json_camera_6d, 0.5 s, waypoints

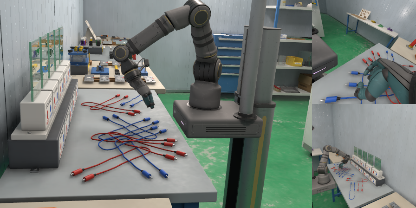R -22 10 1302, 27 82 50, 38 39 -84, 12, tips 14 22 91, 14 56 92, 5 37 62. Base. Camera 439, 5 -96 -26
{"arm": {"position": [-0.022, 0.010, 1.302], "rotation": [0.887, -0.413, 0.205, 0.376, 0.388, -0.841], "gripper": 0.012, "thumb": [0.014, 0.022, 0.091], "index": [0.014, 0.056, 0.092], "middle": [0.005, 0.037, 0.062]}, "base": [0.000, 0.000, 0.000]}

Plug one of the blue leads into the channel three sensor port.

{"arm": {"position": [-0.002, 0.075, 1.256], "rotation": [0.567, -0.667, 0.483, 0.764, 0.206, -0.612], "gripper": 0.012, "thumb": [0.014, 0.021, 0.091], "index": [0.014, 0.056, 0.092], "middle": [0.005, 0.037, 0.063]}, "base": [0.000, 0.000, 0.000]}
